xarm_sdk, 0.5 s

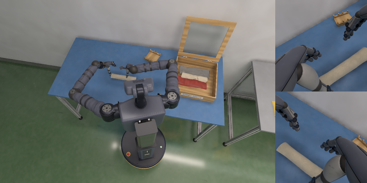R 538 34 999, 6 30 -95, 98 -19 0, 92, tips 15 -7 125, 21 100 126, 4 100 125, -12 101 121, -27 98 105. L 592 164 1000, -17 -26 -95, -84 54 0, 92, tips 15 7 125, 21 -100 125, 4 -100 125, -13 -100 121, -28 -100 104. Base. Camera -395 74 2341, 46 -6 -88, -20 -98 -4
right.set_servo_cartesian([538.1, 33.7, 999.2, -179.8, -18.0, 78.9])
right.set_gripper_position(818)
right.move_thumb(14.9, -7.0, 124.5)
right.move_index(21.3, 100.3, 125.7)
right.move_middle(4.2, 100.5, 125.3)
right.move_ring(-12.4, 100.8, 121.3)
right.move_little(-27.0, 97.9, 105.3)
left.set_servo_cartesian([592.1, 164.4, 999.7, -179.9, -18.1, -122.9])
left.set_gripper_position(817)
left.move_thumb(14.6, 7.0, 124.5)
left.move_index(20.9, -100.1, 125.4)
left.move_middle(3.9, -100.4, 125.5)
left.move_ring(-12.7, -100.4, 121.4)
left.move_little(-27.6, -99.9, 104.4)
base.move(0.0, 0.0, 0.0)

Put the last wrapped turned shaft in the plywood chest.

right.set_servo_cartesian([542.6, 14.0, 937.2, -179.8, -18.0, 78.5])
right.set_gripper_position(817)
right.move_thumb(15.0, -6.9, 124.5)
right.move_middle(4.2, 100.2, 125.3)
right.move_ring(-12.5, 100.5, 121.1)
right.move_little(-26.9, 98.0, 105.3)
left.set_servo_cartesian([597.5, 144.5, 937.6, -179.9, -18.0, -123.5])
left.move_thumb(14.6, 7.1, 124.7)
left.move_middle(3.9, -100.6, 125.5)
left.move_ring(-12.7, -100.1, 121.2)
left.move_little(-27.5, -100.0, 104.4)
